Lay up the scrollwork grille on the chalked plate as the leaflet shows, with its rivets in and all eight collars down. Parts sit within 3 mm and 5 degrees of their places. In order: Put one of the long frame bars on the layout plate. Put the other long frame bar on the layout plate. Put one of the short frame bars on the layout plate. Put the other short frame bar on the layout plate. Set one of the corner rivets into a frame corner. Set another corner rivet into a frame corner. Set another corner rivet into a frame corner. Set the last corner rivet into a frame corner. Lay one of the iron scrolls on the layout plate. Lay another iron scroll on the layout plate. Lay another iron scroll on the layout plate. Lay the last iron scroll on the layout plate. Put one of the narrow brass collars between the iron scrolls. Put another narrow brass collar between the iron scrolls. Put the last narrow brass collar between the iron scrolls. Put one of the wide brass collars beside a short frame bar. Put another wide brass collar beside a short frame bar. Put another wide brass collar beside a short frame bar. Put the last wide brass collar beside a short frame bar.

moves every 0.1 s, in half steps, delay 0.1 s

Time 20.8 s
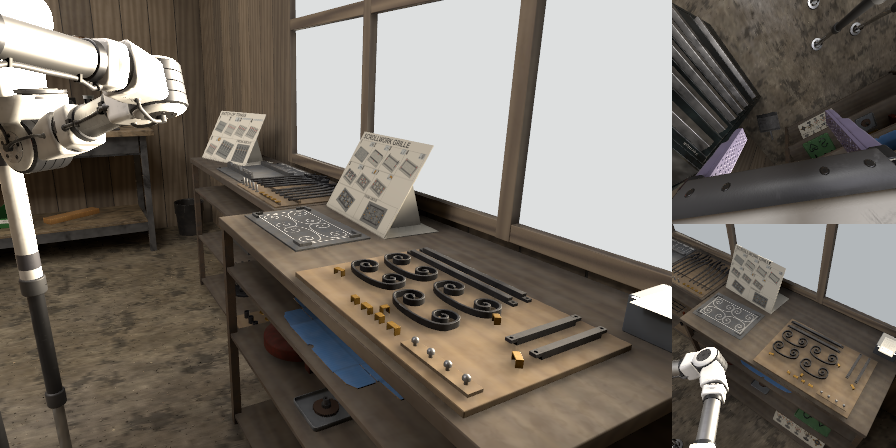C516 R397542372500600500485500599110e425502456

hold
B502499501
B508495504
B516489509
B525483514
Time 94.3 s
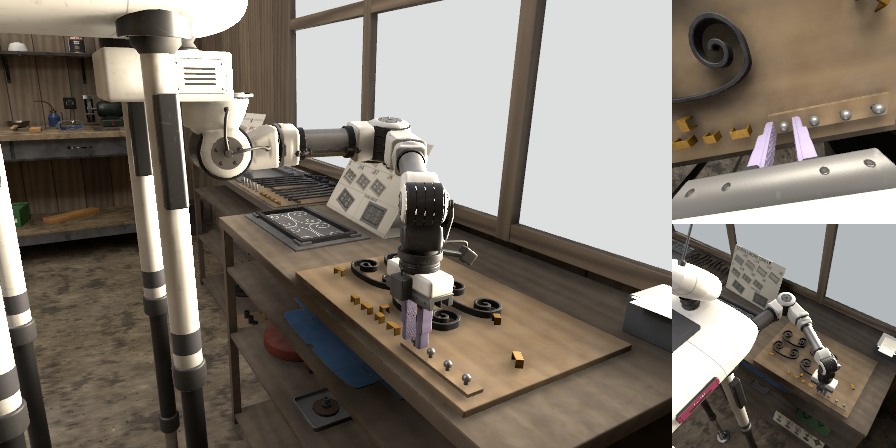C516 R532601428501600500548500412024e528529518

hold
hold
R500500500500500500476
hold
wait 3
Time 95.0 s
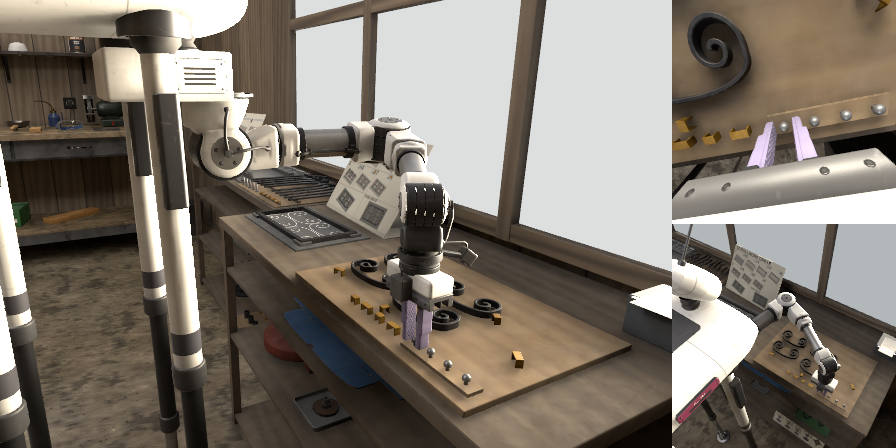C516 R532601428501600500548500412022e528529518

hold
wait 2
R500492500
R500482500
R500468500
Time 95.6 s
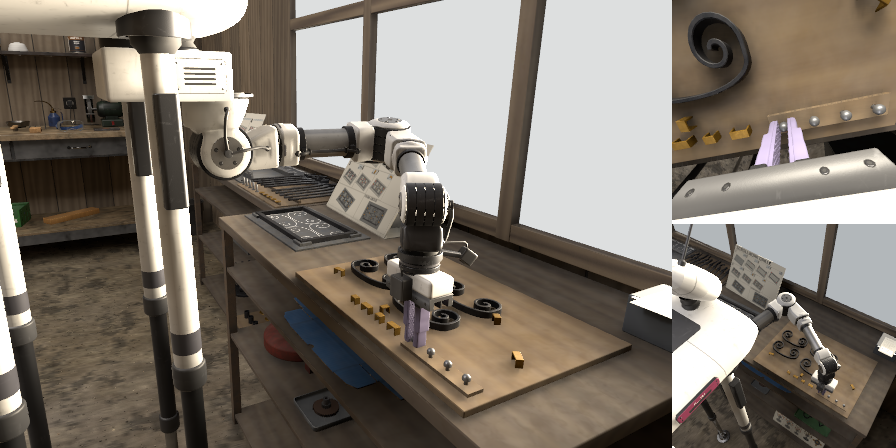C516 R532601428501600500548500412012e528529518

R500462500
R499468498
R499480498
R500490500
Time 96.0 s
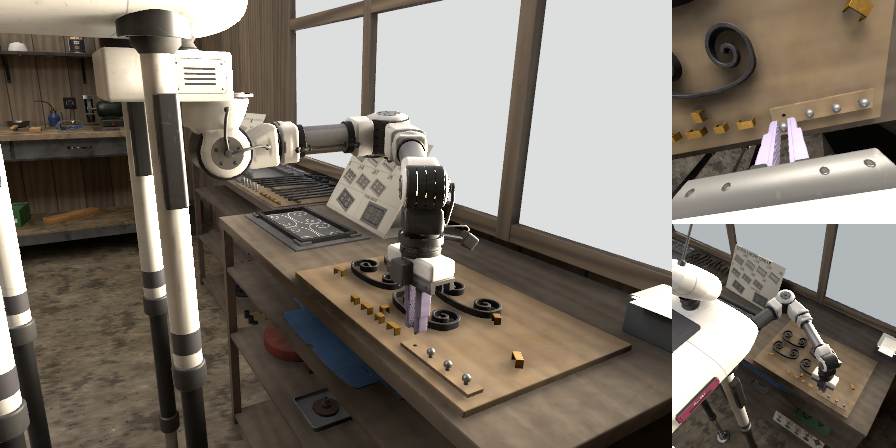C516 R532594428501600500548500412012e528525518

hold
R500498500
hold
hold
hold
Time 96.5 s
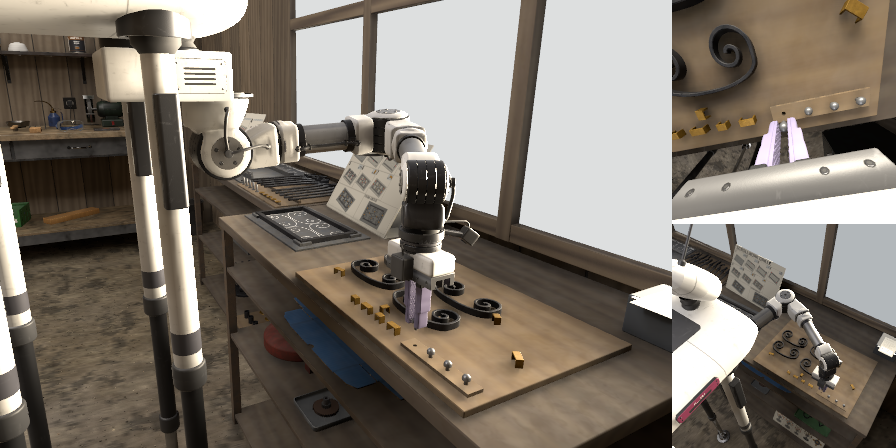C516 R532592428501600500548500412012e528524518

R499494507
R498488519
R495486543
R494488566
R490492590
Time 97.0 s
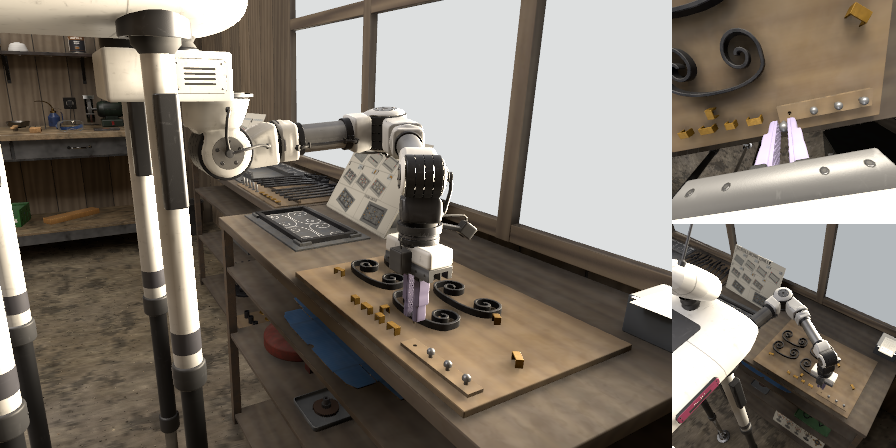C516 R531590432501600500548500412012e526523522

R489496605
R488498612
R487498615e418500603
R487500615e412504595
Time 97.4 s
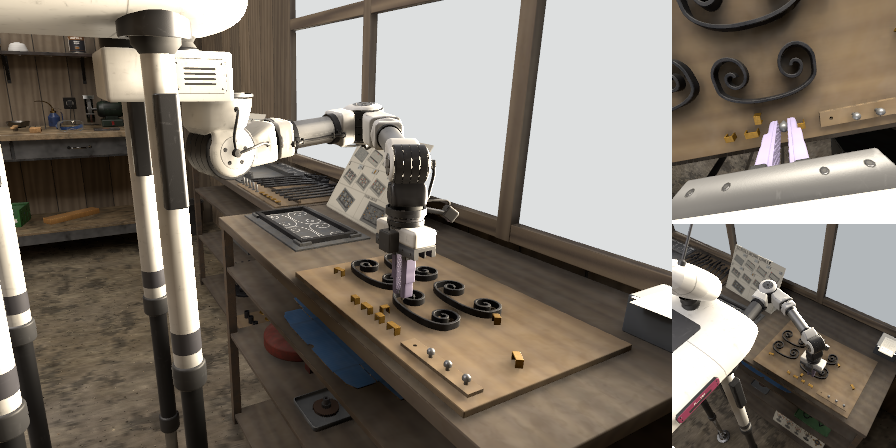C516 R529589453501600500548499412012e514521542

R487500615501500502500e403504591
R489500614
R489500614
R489500614
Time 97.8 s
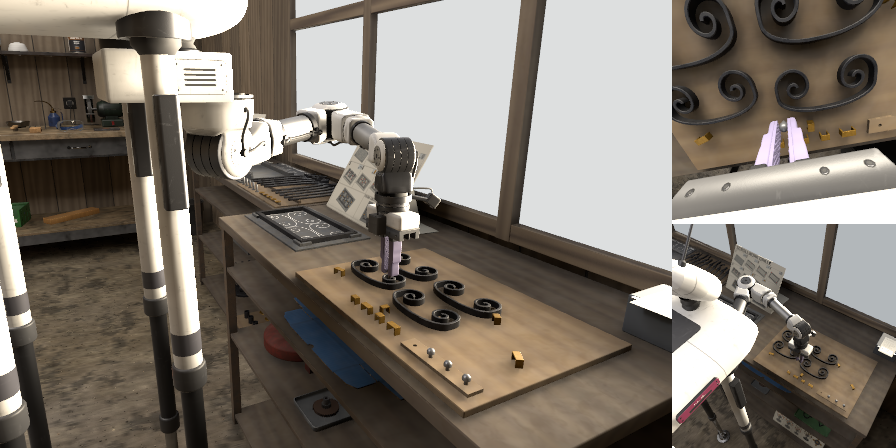C516 R527589477501600500548500412012e494522562

R489500614
R489500614
R489500614
R487500615e389506525
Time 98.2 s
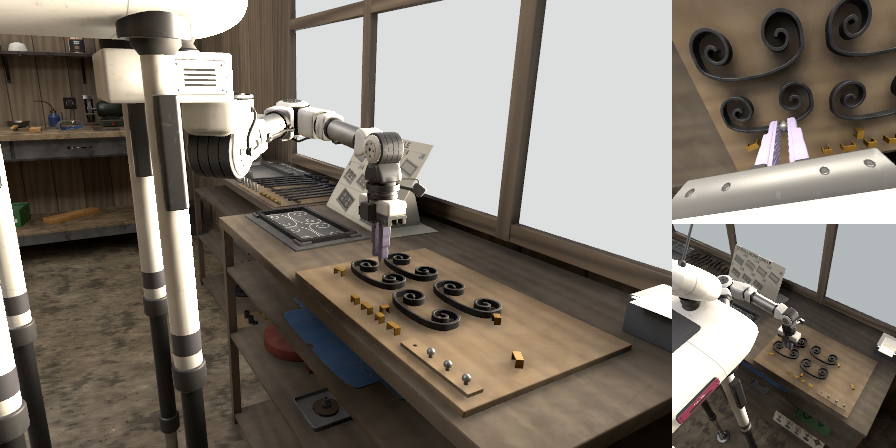C516 R524589501500600500548500412012e469522573

R487500615
R489500614
R489500614
R490500616
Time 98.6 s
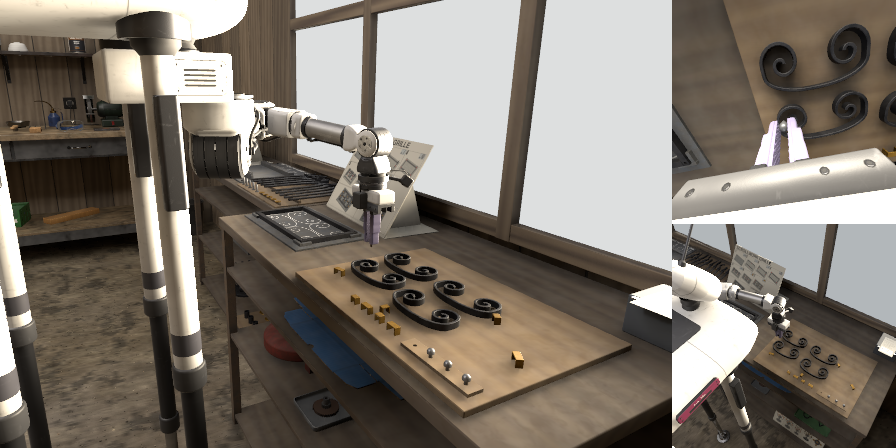C516 R521589525500600500548500412012e447522577

R490500616502500499500
R490500616
R489500614
R487500615e461510495
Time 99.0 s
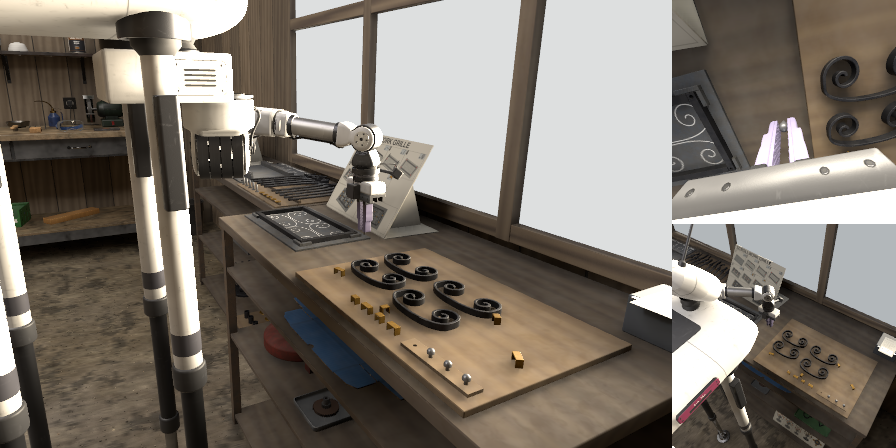C516 R519589550500600500548500412012e432523576

R487502615
R489506609
R490514598
R494524575
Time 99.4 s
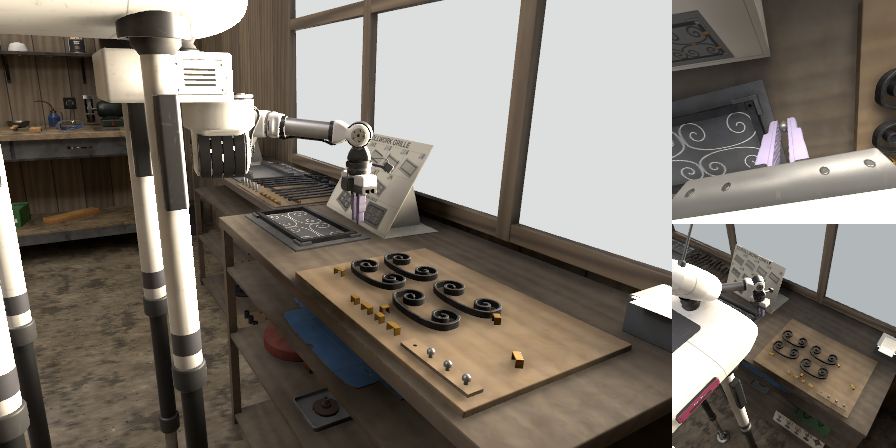C516 R516590573500600500548500412012e425524576

R495532552503500501500
R498530526
R500522509
R501512502
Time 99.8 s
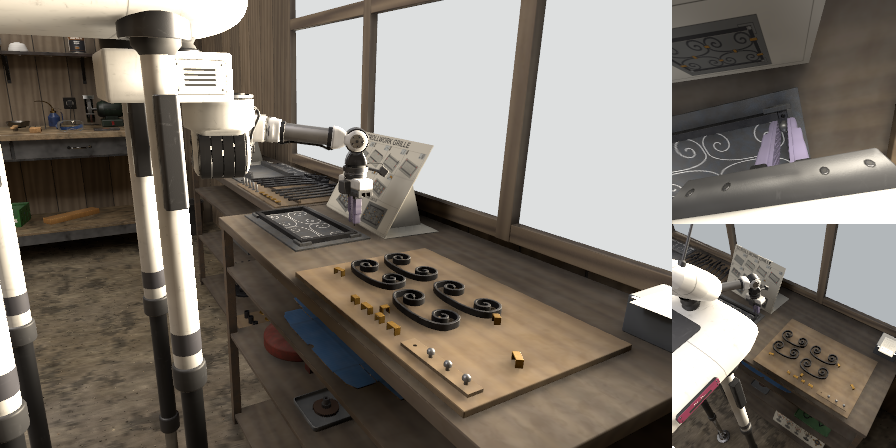C516 R515595585499600500548501412012e425527576

R500506500
hold
hold
hold
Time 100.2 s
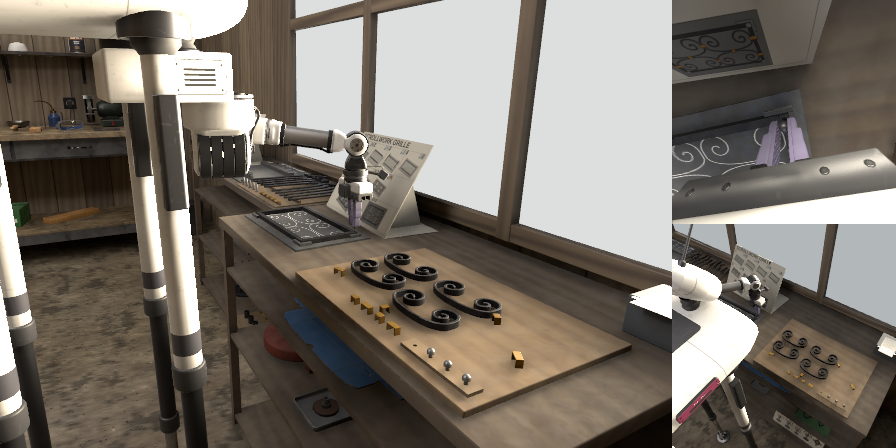C516 R515597585499600501548501412012e425528576

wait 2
R502504499
R502508499499500498500
R502510499
R500510500
R500508500
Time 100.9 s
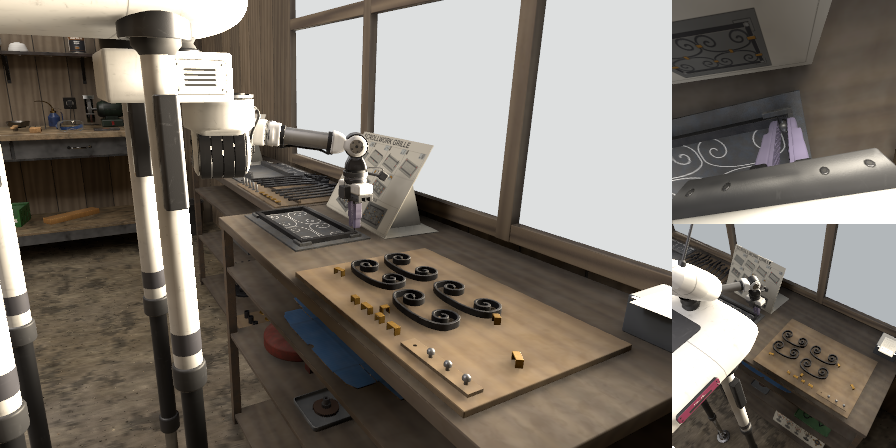C516 R515598585500600500548500412012e425529576

R500506500
R500504500
hold
hold
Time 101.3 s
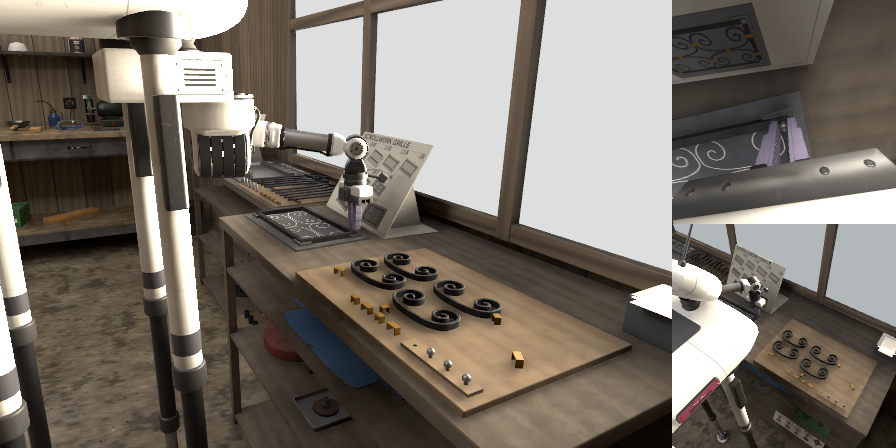C516 R515600585500600500548500412012e425530576

hold
R500504500
R500508500502500499500
R500508500
R500508500
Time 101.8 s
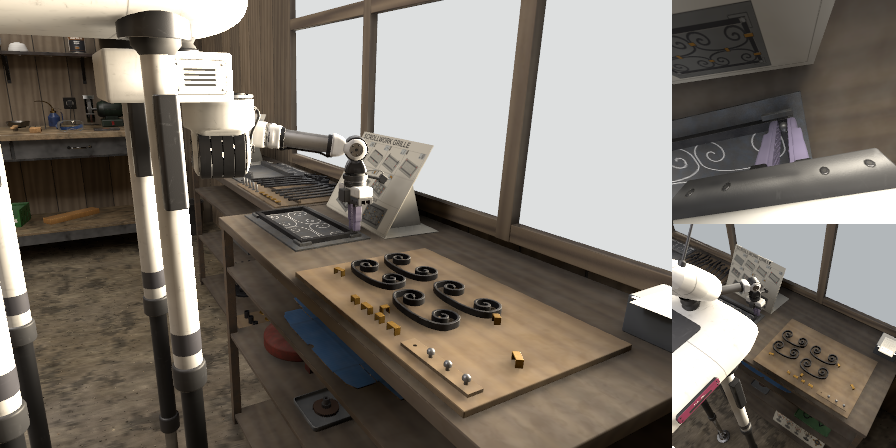C516 R515601585500600501548501412012e425530576

hold
R500504500
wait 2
R500502500500500500512
hold
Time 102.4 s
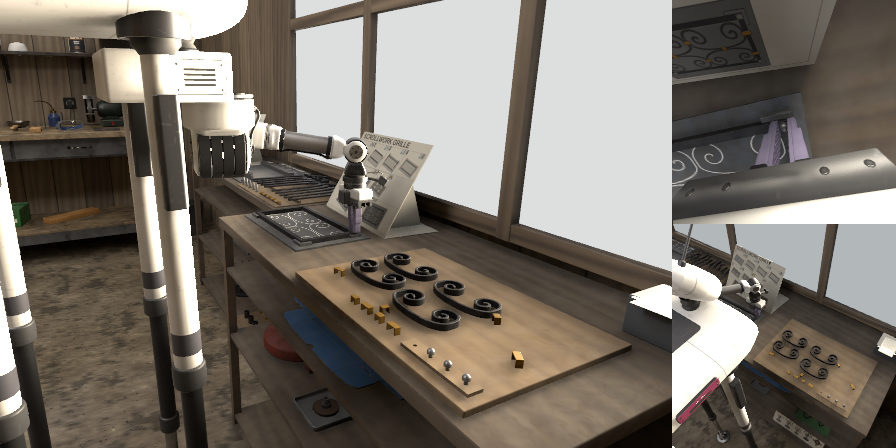C516 R515602585501600501548501412012e425530576

hold
hold
R500500500
R500496500
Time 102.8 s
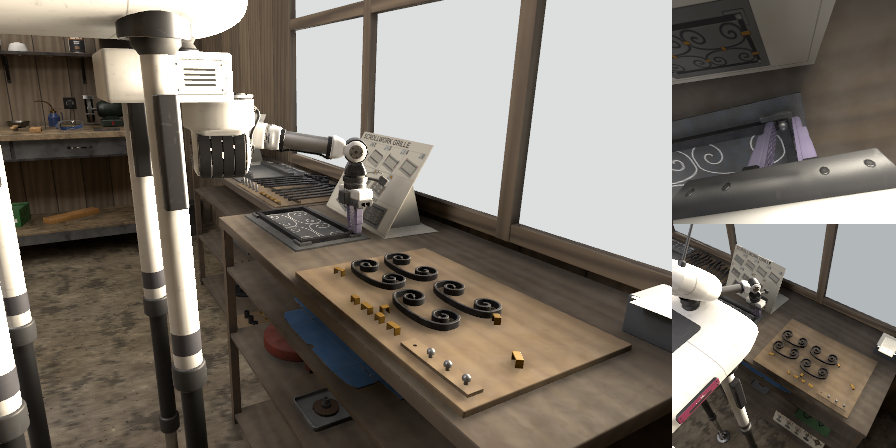C516 R515602585501600501548501412024e425530576

hold
hold
hold
R500488500
R501478497
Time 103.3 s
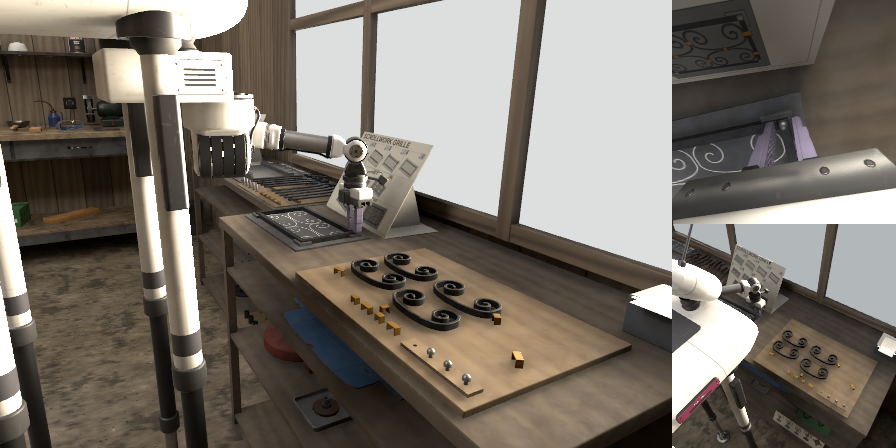C516 R515601585501600501548501412024e425530576

R504466482
R507462461
R512470431
R515484407
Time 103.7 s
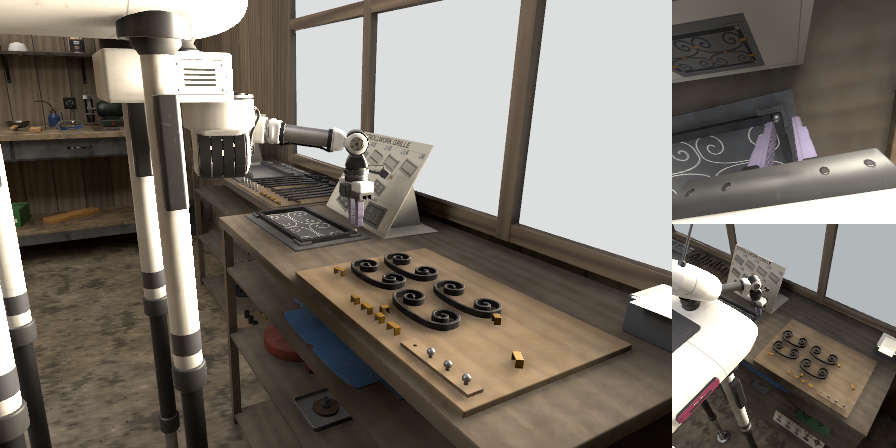C516 R516595581501600501548501412024e425527576

R518492392e527498504
R519496389498502501500e532502506
R517500390e541504506
R517500390
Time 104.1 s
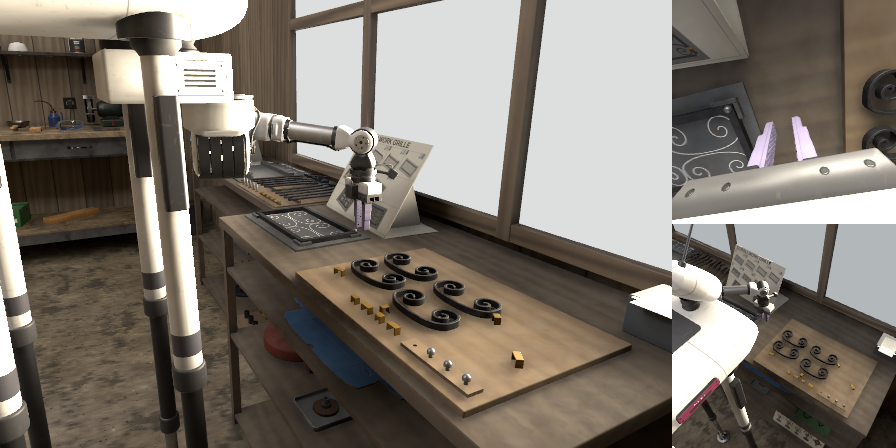C516 R520593560501600502548501412024e430525576

R517500388
R517500388
R517500390
R517500390
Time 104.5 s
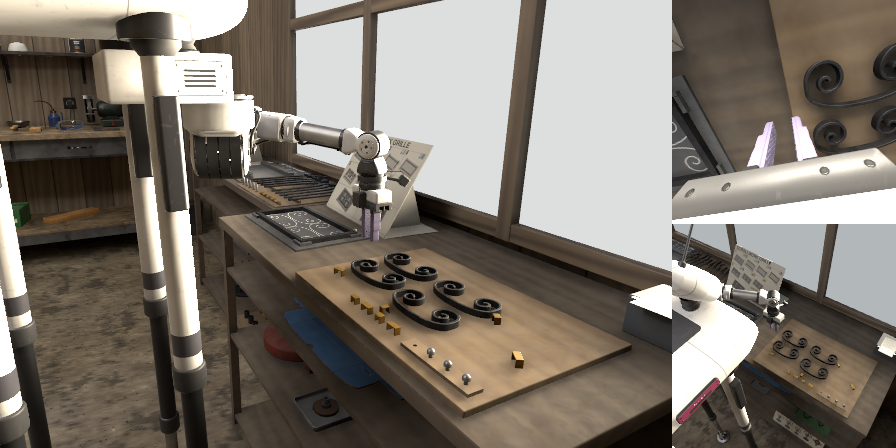C516 R523593537501600502547501412024e442525577

R517500390498502501500
R517502390
R517502390e600512480
R517500390
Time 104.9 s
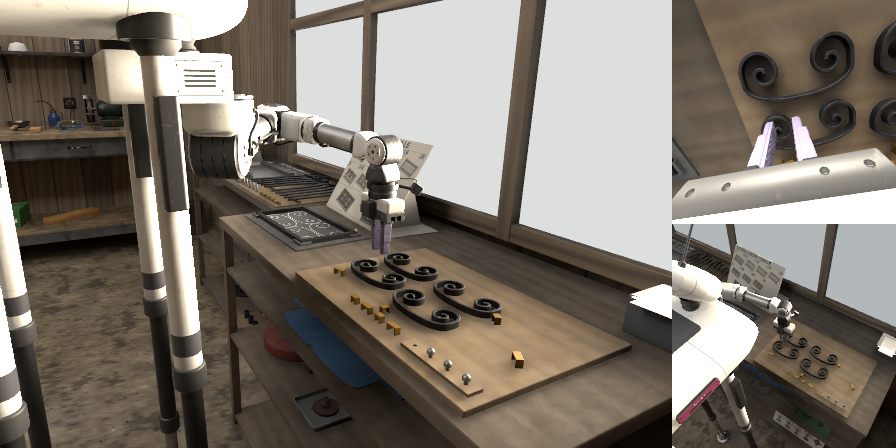C516 R527593514500600501547501412024e461525575

R517500390
R517502390
R518500392498502501500
R518500392
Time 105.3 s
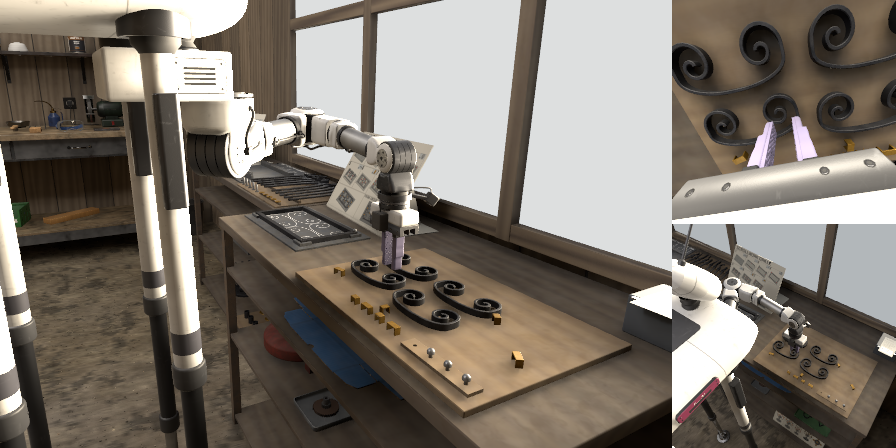C516 R531593490501600501547501412024e484526568

R517500390
R517500390
R518500392
R518500392
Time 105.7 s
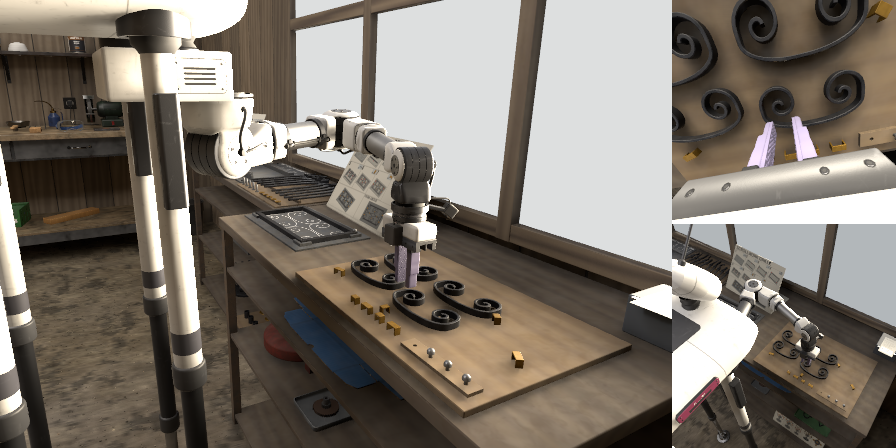C516 R535593467500600501546501411024e505527553

R517500390500502500500
R519500389
R519500389
R518500392
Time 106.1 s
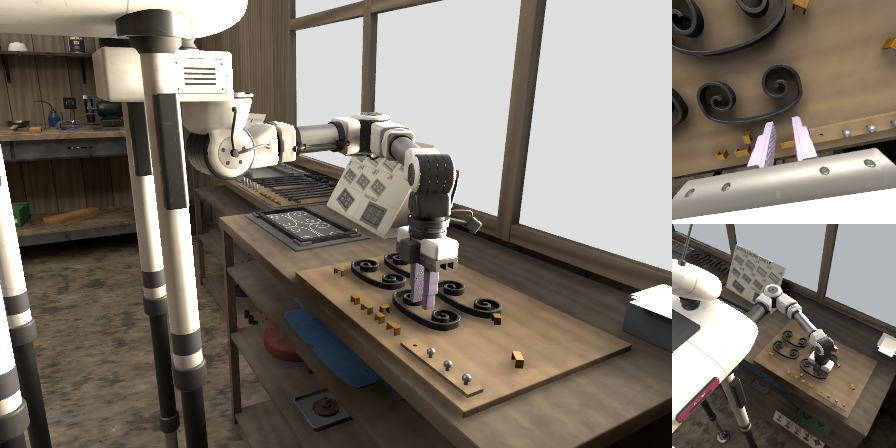C516 R539593444500600501545501411024e521527532

R518500392e541512396
R518500392
R517502397
R515500407499502498500
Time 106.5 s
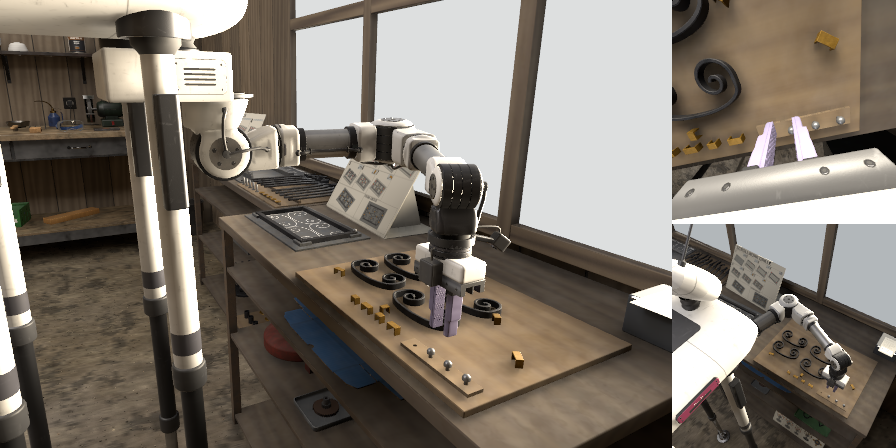C516 R542593421500600501545501411024e531529510

R513500421
R511500438
R508502462
R504504482
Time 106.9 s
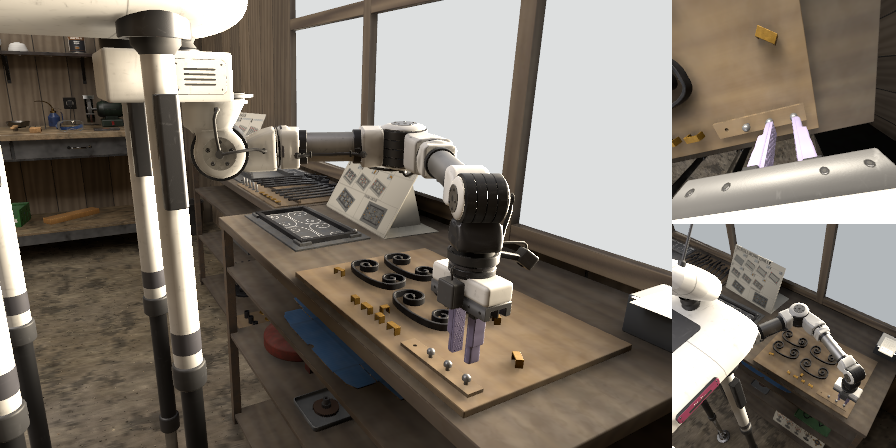C516 R545593403500600501544501410024e533529493

R502504495
R500504500
hold
hold
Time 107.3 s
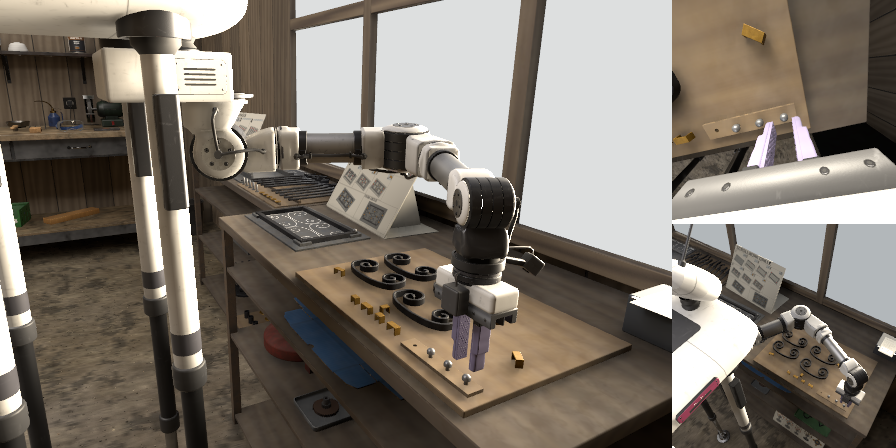C516 R545594401500600501544500410024e534530491

hold
R502512499
R502524499499498498500
R500526500
R500520500502500499500
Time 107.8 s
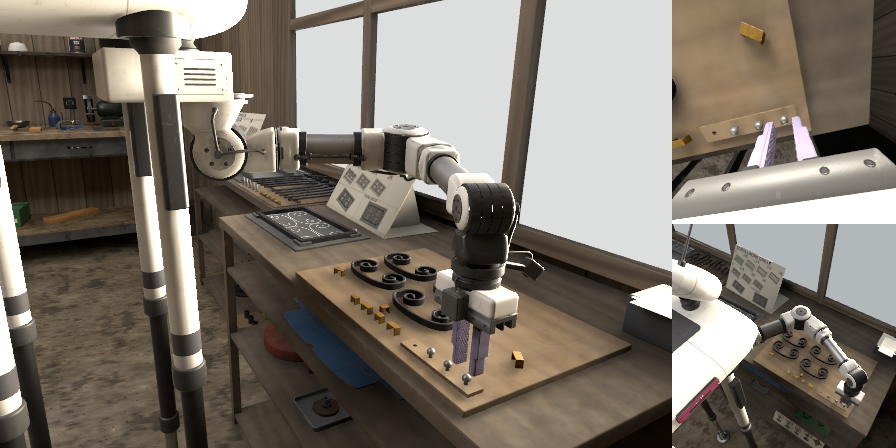C516 R546596401501600500545500411024e534531491

R500516500503500501500
R500514500
R500510500
R500506500
